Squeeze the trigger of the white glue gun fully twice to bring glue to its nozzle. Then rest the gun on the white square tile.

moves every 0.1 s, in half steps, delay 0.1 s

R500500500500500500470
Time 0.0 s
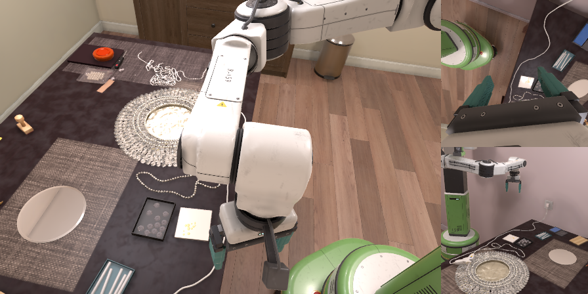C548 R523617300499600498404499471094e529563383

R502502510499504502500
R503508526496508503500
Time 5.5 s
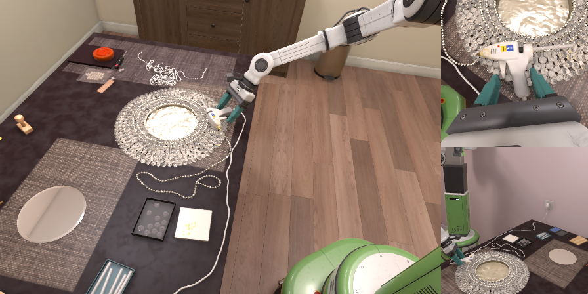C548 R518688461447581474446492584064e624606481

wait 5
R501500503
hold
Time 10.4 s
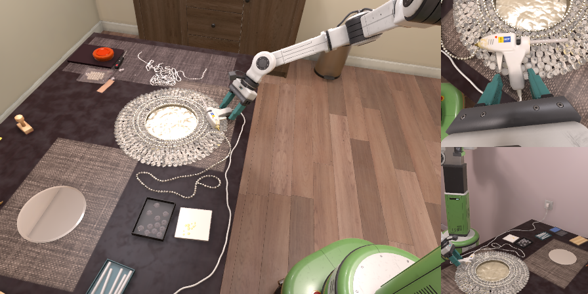C548 R520688464447581473445492583055e626606480

hold
R500498500
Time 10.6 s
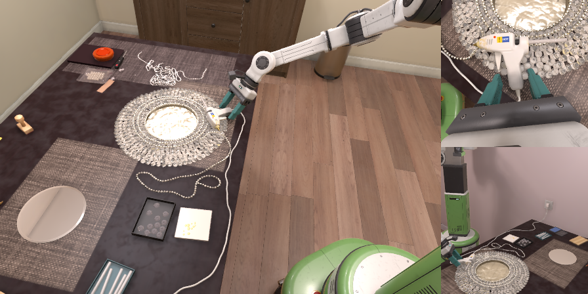C548 R520688465447581473445492583055e626606480

R500498500499500502460
R500498500499500502460
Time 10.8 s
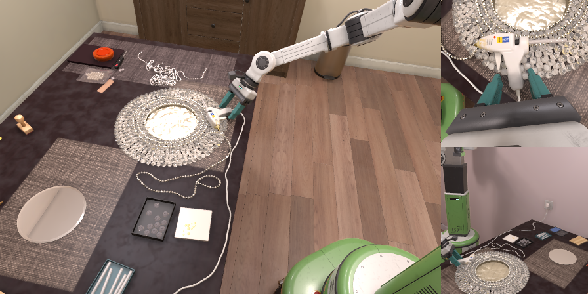C548 R520688465447581473445492583055e626606480

R500500500500500500460
hold
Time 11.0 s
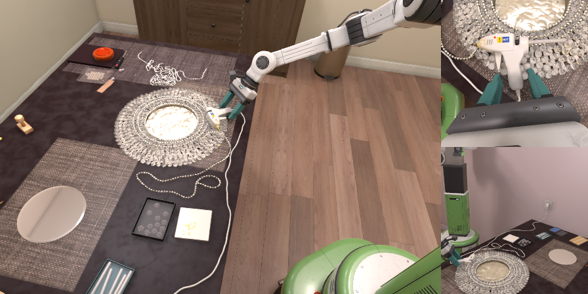C548 R520688465447580473445492583051e626607480

R500500500500500500460
R500500500500500500460
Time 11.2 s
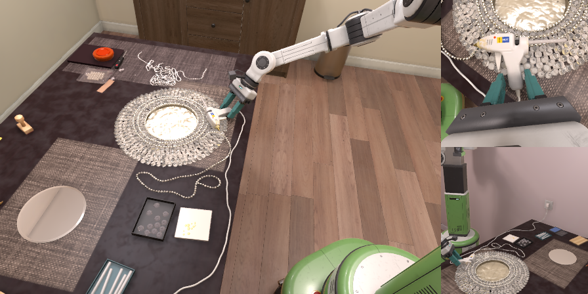C548 R520688465447580473445492583033e626607480

R500498500500500500467
hold
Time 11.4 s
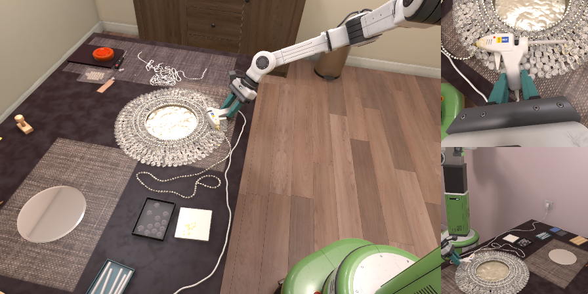C548 R520688465447580473445492583029e626607480

hold
hold
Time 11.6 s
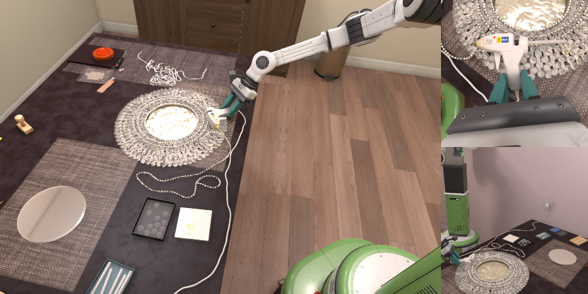C548 R520688465447580473445492583029e626606480

hold
hold
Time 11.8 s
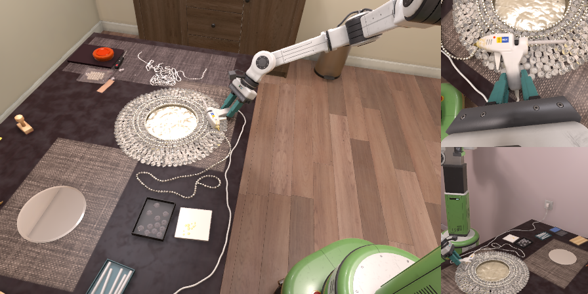C548 R520688465447581473445492583029e626606480

R494486499
R482474495501498498500
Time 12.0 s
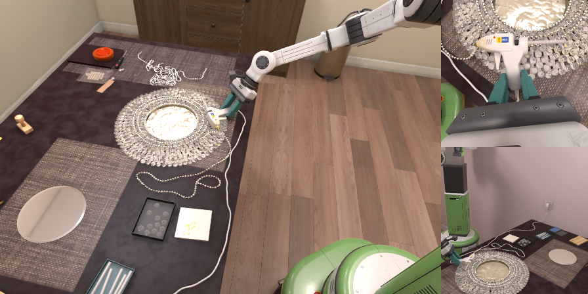C548 R520687465447581473445492583029e626606480

R464464486500492496500
R446462473499490493500
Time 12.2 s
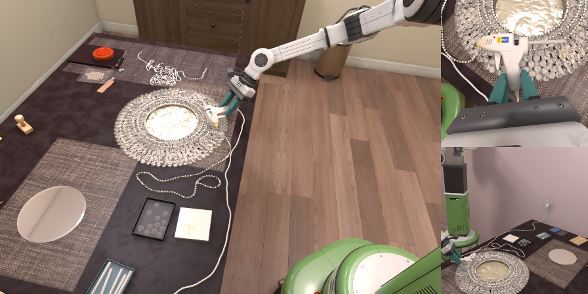C548 R516684463449581472443493582029e622603482

R434464453499488493500
R429466433502486492500
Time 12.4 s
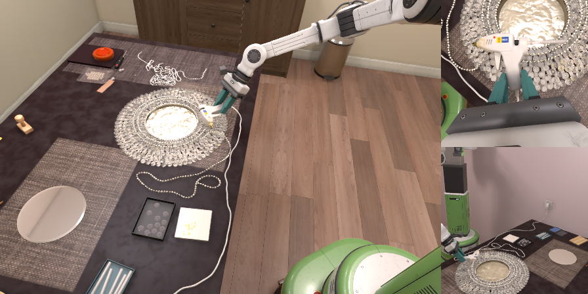C548 R510680459453583470440495580029e613600484

R436472414502486492500
R444476402502486492500e409484490
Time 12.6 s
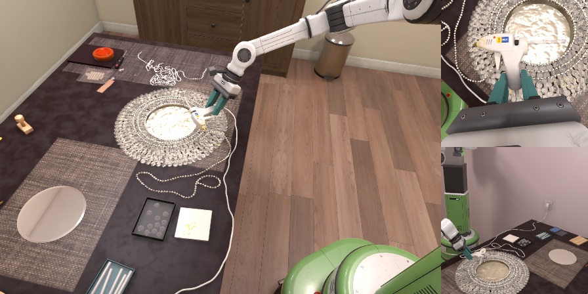C548 R502677451457585468435496576029e603597485

R456482397500486491500
R463486392500486491500
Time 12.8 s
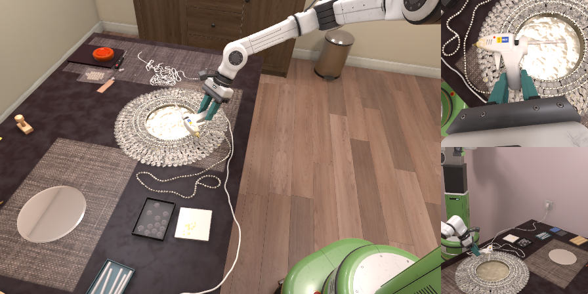C548 R498675440462586467432498573029e594596483

R471490389499486493500
R477492385499488493500
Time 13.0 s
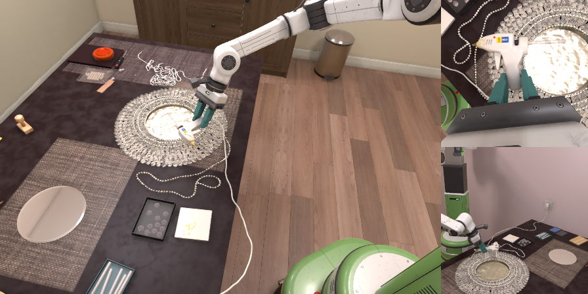C548 R494675428466587465428500569029e585595480

R483496388500496496500
R488498386501504498500
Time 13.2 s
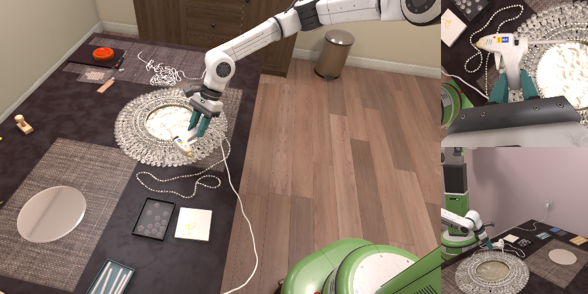C548 R492674416469588464426501568029e577594477

R492502388500512500500
R494504387498520499500
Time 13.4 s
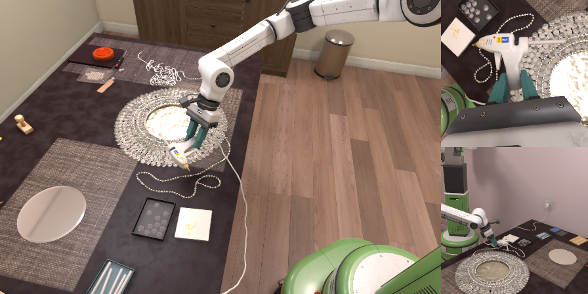C548 R491675404468588466429501570029e571594473

R501506388498526499500
R507508389500530500500
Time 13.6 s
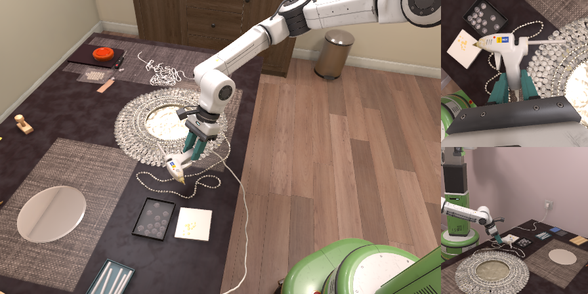C548 R491675393465588468435502576029e566596467

R516512389500532500500
R523516393499532502500
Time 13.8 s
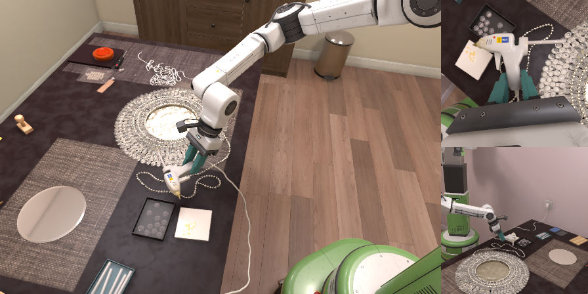C548 R493677381462589473444502583029e562600461

R531520404499532502500
R538522416500532500500
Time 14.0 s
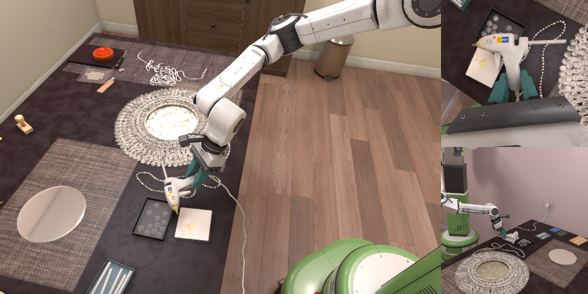C548 R496679371459588477454502589029e561606453

R543524437500530500500
R545524456499528502500
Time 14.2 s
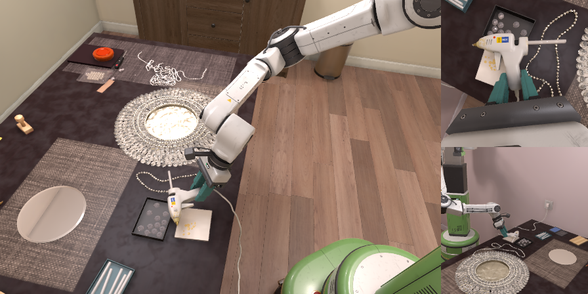C548 R500682363457588482464502593029e561612447

R539520475499526502500
R530514489500522500500
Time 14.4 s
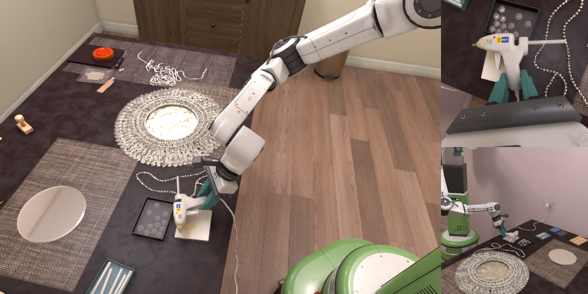C548 R504684360455588486474502596029e564616444

R516506495500512500500
R505502498500504500500
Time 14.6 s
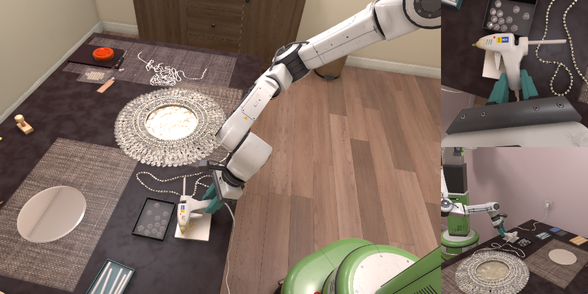C548 R506685360454588488479502598029e566618442

hold
hold
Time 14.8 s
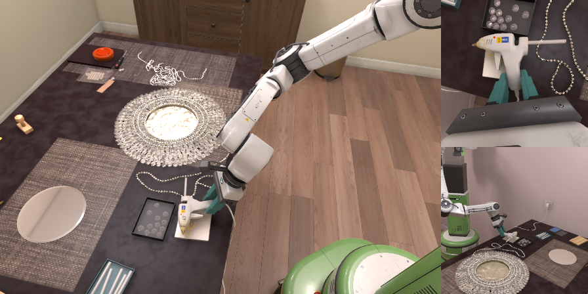C548 R506685360454588489479502598029e566618442

hold
hold
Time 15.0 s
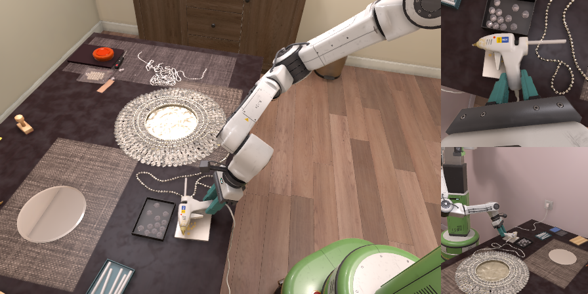C548 R506685360454588489479502598029e566618442

hold
hold
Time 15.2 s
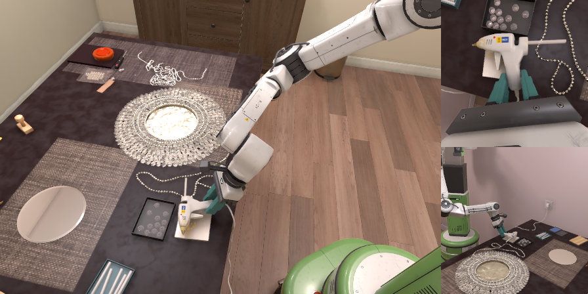C548 R506685360454588489479502598029e566618442

hold
hold
